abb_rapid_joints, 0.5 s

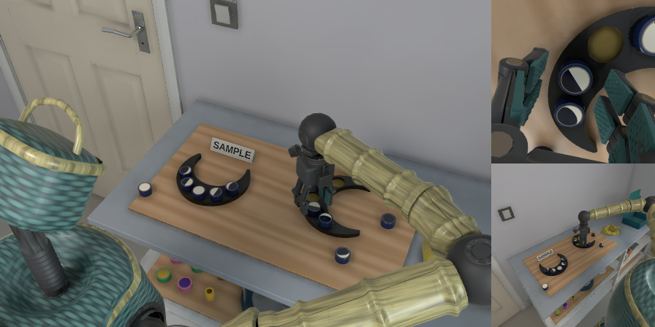R joints 117 54 66 117 103 82 8, 652 -235 63, 1 0 -100, 78 -63 1, 60. Torso joints 465. Camera -243 -537 1090, 63 35 -69, 45 -89 -4
MoveAbsJ [117.4,54.0,66.3,117.1,103.0,82.0,8.0], vmax, fine, tool0;
g_MoveTo 59.6;
Set_torso [464.8];

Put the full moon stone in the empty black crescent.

MoveAbsJ [117.9,45.5,68.8,119.2,106.5,80.6,26.8], vmax, fine, tool0;
